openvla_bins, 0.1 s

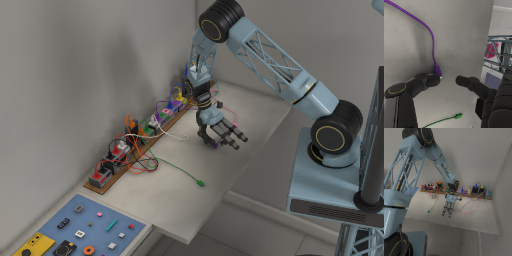R 109 67 2266, 32 87 37, 73 3 -69, 32, tips 0 -29 158, 30 125 157, 0 27 160, -30 125 157. Base. Camera 2290, -2 -79 -61

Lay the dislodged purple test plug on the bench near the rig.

127 124 128 131 125 132 46 128 130 128 128 128 128 128 126 128 128 128 128 128 128 128
